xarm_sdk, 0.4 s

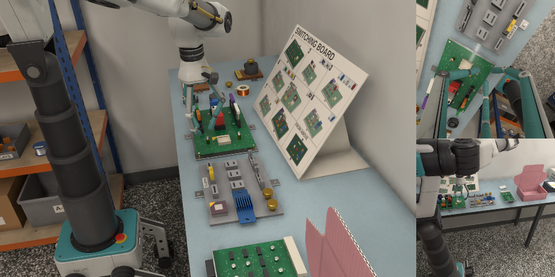R 428 -178 79, 1 0 -100, -100 -2 -1, 32, tips 0 -23 199, 19 11 199, -19 12 199. Base. Camera 388 -1090 616, 5 84 -53, 99 -12 -9
arm.set_servo_cartesian([428.1, -178.5, 79.2, -179.2, 0.2, -89.0])
arm.set_gripper_position(153)
arm.move_thumb(0.0, -22.7, 199.3)
arm.move_index(18.7, 11.0, 199.1)
arm.move_middle(-18.8, 11.5, 199.3)
base.move(0.0, 0.0, 0.0)

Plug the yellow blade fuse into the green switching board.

arm.set_servo_cartesian([429.4, -286.3, 76.5, -179.6, -0.1, -89.0])
arm.set_gripper_position(155)
arm.move_thumb(0.0, -23.3, 199.0)
arm.move_index(18.6, 11.1, 198.9)
arm.move_middle(-19.2, 11.6, 199.4)
